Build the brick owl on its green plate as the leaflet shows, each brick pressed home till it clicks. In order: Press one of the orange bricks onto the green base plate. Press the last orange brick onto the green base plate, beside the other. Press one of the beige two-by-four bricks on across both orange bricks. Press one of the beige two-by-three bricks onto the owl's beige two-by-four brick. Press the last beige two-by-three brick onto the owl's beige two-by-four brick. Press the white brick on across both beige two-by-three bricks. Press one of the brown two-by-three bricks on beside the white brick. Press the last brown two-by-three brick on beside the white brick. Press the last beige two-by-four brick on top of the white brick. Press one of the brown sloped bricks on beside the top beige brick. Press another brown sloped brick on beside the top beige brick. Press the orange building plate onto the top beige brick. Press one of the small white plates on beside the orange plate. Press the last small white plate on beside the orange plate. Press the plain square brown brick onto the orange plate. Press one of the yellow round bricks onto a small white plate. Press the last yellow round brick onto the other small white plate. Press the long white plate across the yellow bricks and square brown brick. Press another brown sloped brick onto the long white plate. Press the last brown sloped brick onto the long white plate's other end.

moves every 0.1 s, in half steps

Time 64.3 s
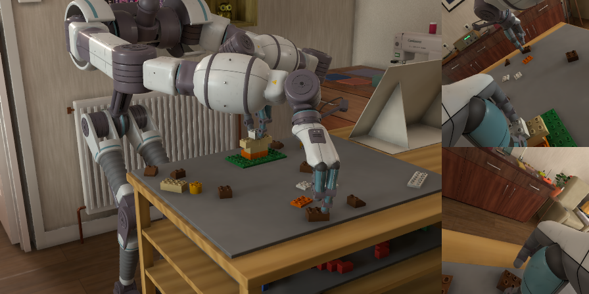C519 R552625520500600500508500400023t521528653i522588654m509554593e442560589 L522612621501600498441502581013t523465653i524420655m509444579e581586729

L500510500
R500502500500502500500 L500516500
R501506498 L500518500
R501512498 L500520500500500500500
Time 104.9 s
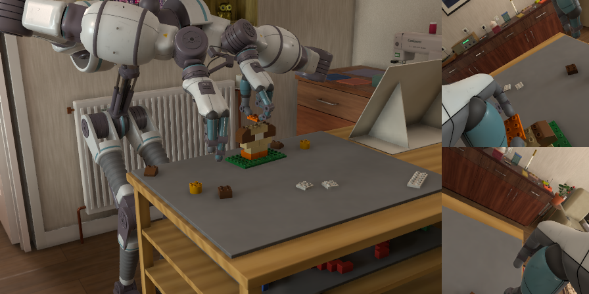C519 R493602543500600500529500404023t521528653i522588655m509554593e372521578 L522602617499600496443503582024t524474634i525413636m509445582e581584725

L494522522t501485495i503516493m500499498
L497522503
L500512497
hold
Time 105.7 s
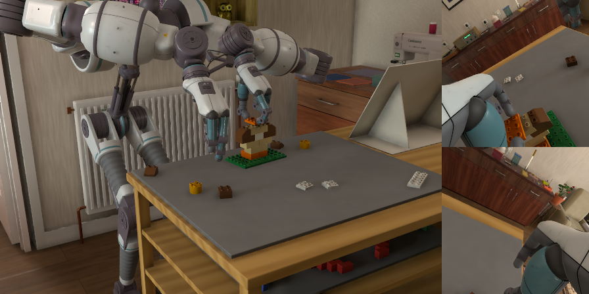C519 R493602543500600500528500404023t521528653i522588655m509554593e372521578 L521606622499600499441501581025t524474634i526413636m509444579e581585726

L500502500498498499500
L500502500497498497500
L502502501
L502504501497498500500
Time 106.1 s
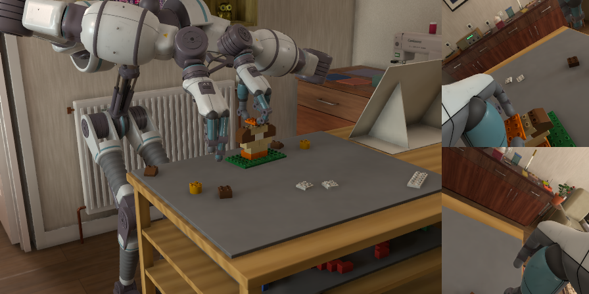C519 R493602543500600500528500404023t521528653i522588655m509554593e372521578 L521606622500600497440502580025t524474634i526413636m509444579e581586726

L500506500
L500508500
L500508500
L500510500
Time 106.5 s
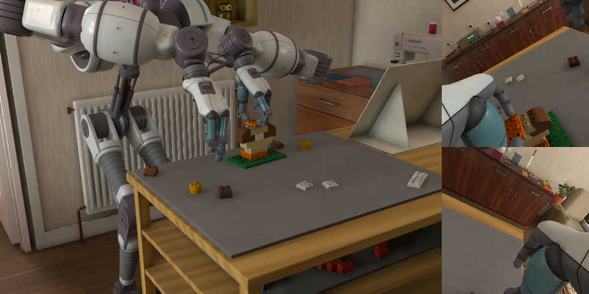C519 R493602543500600500528500404023t521528653i522588655m509554593e372521578 L521607622500600496439503579025t524474634i526413635m509444579e581587727

L499514502
L499518502
L500520500
L500518500
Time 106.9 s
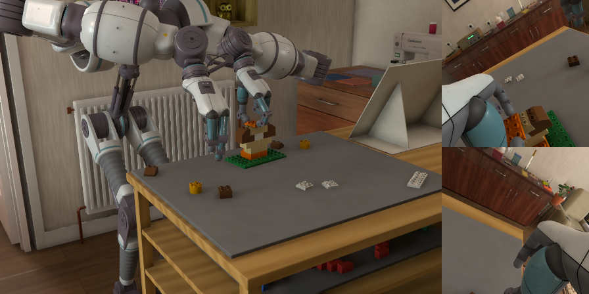C519 R493602543500600500528500404023t521528653i522588655m509554593e372521578 L521608622500600496439503579025t524474634i526412635m509444579e580588727

hold
hold
L500520500503500500500
L500526500
hold
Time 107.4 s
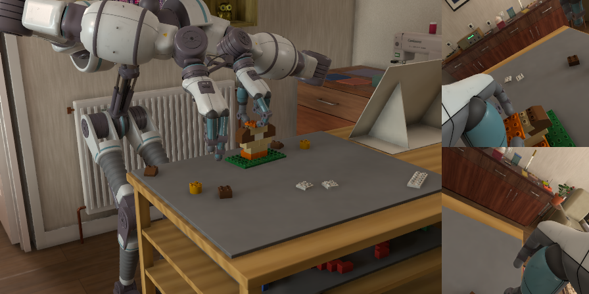C519 R493602543500600500529500404023t521528653i522588655m509554593e372521578 L521609622500600496439503579025t524473633i526412634m509444579e580588727

hold
hold
L501516498
L501510498
L501506498
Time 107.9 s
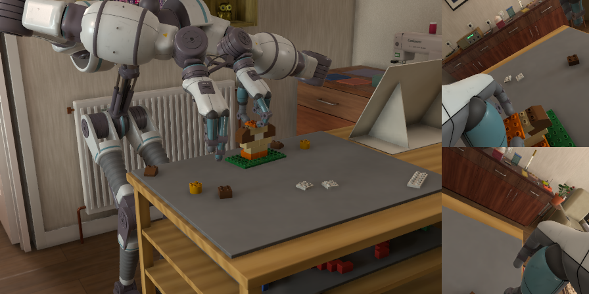C519 R493602543500600500528500404023t521528653i522588655m509554593e372521578 L521609622500600497439503579025t524474634i526412634m509444579e580588727

L501504498
hold
L500504500
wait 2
L500502500t500492498i500508498
L502500501t500499500i500501500
Lt500501500i500499500
L503500500
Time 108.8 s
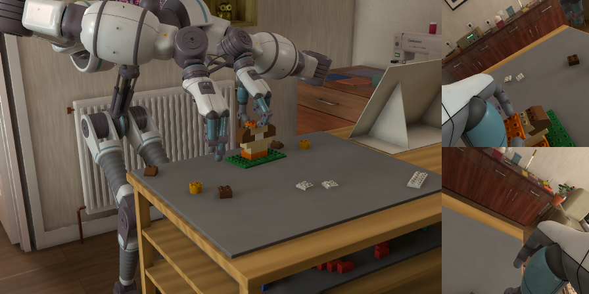C519 R493602543500600500528500404023t521528653i522588655m509554593e372521578 L521608622500600497439503579025t524474634i526412635m509444579e580588727

L505494497t500502500i500498500
L508486497t500502500i500498500
L508482497504500501500t500503500i500498500e504480493
L508484497507500501500t500501500i500498500m500501502
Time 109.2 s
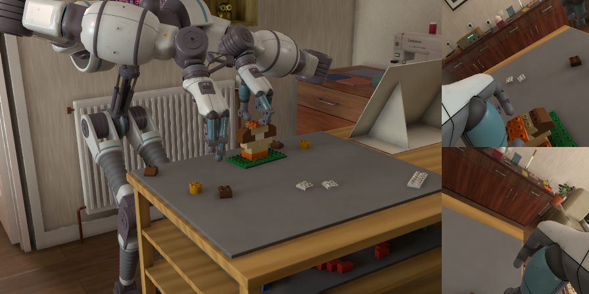C519 R493602543500600500528500404023t521528653i522588655m509554593e372521578 L522607622500600497439502579028t524476634i526410635m509444579e581586727

L505490497i499498500m500501507
Lt500499499m500502509
L500500500m500501509
Li499500500m500500507
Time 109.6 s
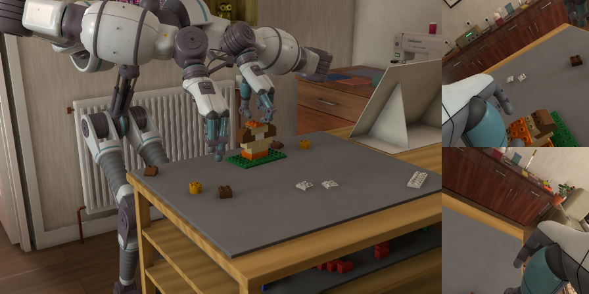C519 R493602542500600500528500404023t521528653i522588655m509554593e372521578 L523605621500600500439500579029t524476633i525408635m509446588e581584725

Lt500499500i500501500
L501500498t500495500i500505500
L503502497
Lt500495500i500505500
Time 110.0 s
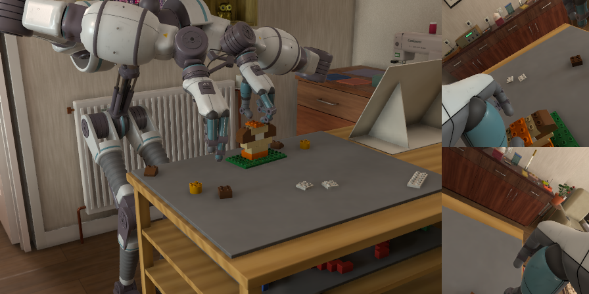C519 R493602543500600500528500404023t521528653i522588655m509554593e372521578 L523605621500600500439500579023t524473633i525412635m509446592e581584725

Lt500497500i501504501
Lt500497500i501504501
Li501505500
Lt500497500i500505500
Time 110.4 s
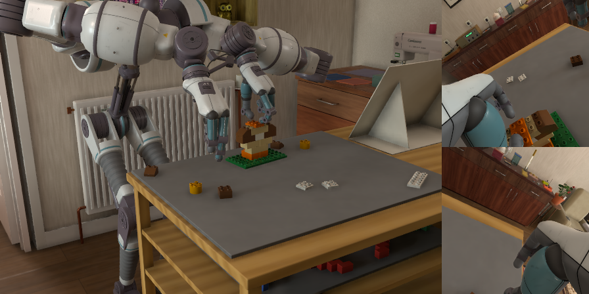C519 R493602543500600500528500404023t521528653i522588655m509554593e372521578 L523605621500600500439500579017t524469633i526417636m509446592e581585725

L502502501t500497500i500505500
Lt499497500i500505500
Lt500497500i501505500
Lt500497500i501505500
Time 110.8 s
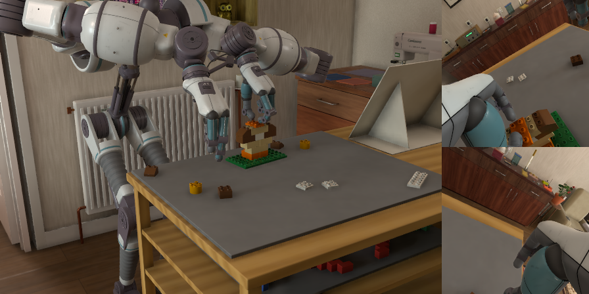C519 R493602543500600500528500404023t521528653i522588655m509554593e372521578 L523606621500600500439500579010t524465633i526423635m509446592e581585726

Lt500497500i501505500
Lt500496500i500505500
Lt500496500i500505500
L500502500t500496500i500505500
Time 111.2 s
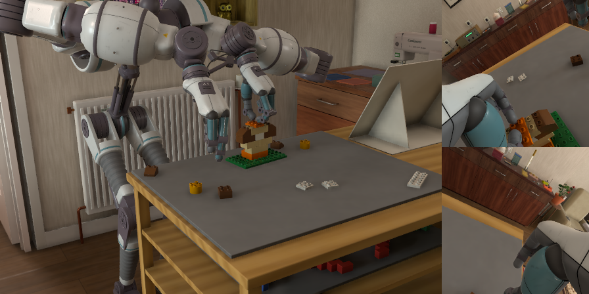C519 R493602543500600500528500404023t521528653i522588655m509554593e372521578 L523605621500600500439500579003t524461634i527429636m509446592e581585726

Lt500496500i501505500
Lt500495500i501504500
Lt500495500
L500506500t500495500
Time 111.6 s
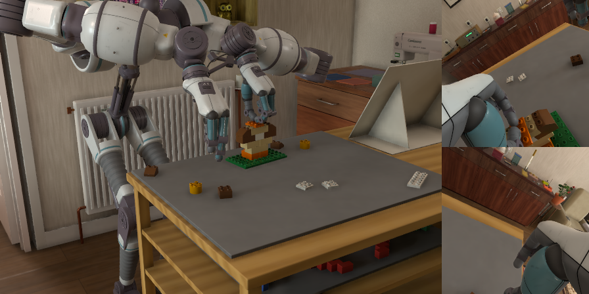C519 R493602543500600500528500404023t521528653i522588655m509554593e372521578 L523606621500600500439500579000t524457634i528434636m509446592e581585726

L500514500t500495500
L500518500t500495500
L500520500t500495500
L500520500t500496497i500504498m500500499
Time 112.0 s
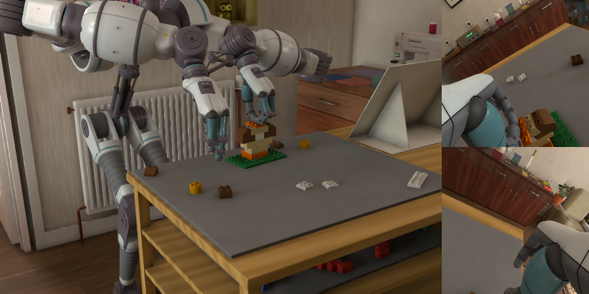C519 R493602543500600500529500404023t521528653i522588655m509554593e372521578 L523607621500600499439501579000t524451633i528435635m509446592e581586726

Lt501491495i501509496m500500496
L500514500t502487492i502513493
L499508502m500500496
L499504502m500500496
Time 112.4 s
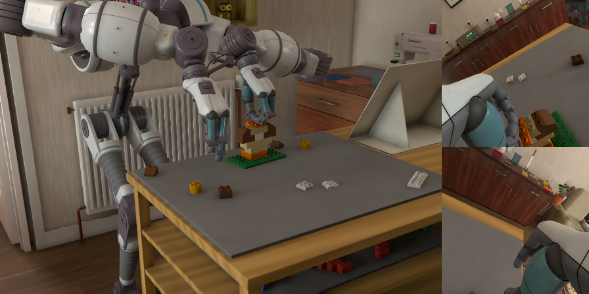C519 R493602543500600500528500404023t521528653i522588655m509554593e372521578 L524607621500600499439501579000t524450632i529436633m509445589e581586726

L497500500t502488494m500500496
L497494500m500500496
L500490500i501511494m500500496
L500492500i501512494m500500496
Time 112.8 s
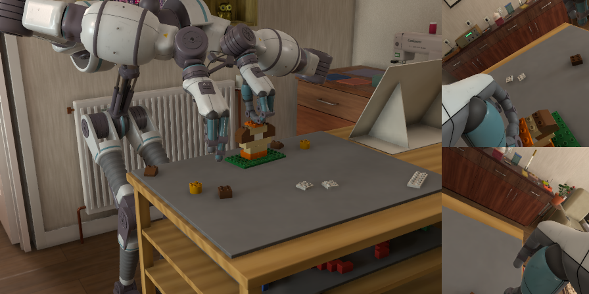C519 R493602542500600500528500404023t521528653i522588655m509554593e372521578 L523606621500600500439500579000t524450632i529437634m509445583e581585726

Lt502487493m500500496
Lm500499497
Lt503487494i502510494
Lt503488494
